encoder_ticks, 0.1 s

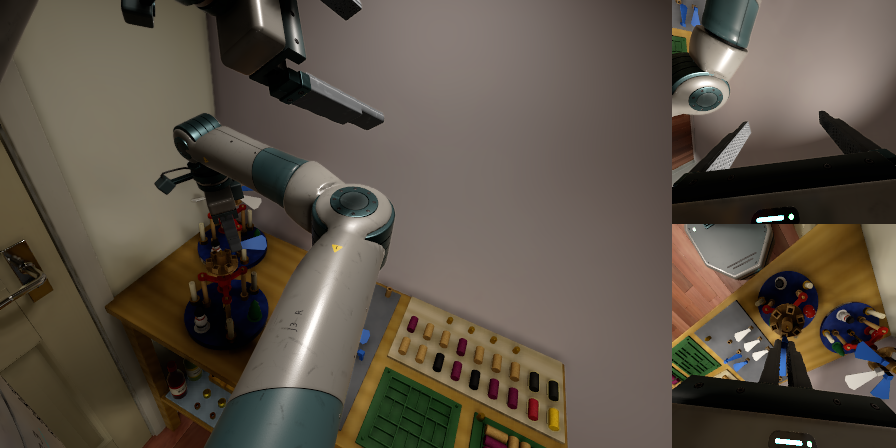R joints 95 -15 -92 77 -92 93 -58, 537 220 1050, 14 -9 -99, 50 86 -1, 12. L joints 135 18 -76 117 77 -94 46, 518 -38 1504, 87 -20 -44, 46 65 61, 128. Torso joints 765. Base. Camera 164 -259 1610, 66 40 -63, 60 -79 12
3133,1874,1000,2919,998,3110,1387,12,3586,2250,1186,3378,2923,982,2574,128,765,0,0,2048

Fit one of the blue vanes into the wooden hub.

3131,1873,999,2919,997,3108,1389,0,3587,2251,1186,3378,2923,982,2575,128,765,0,0,2048
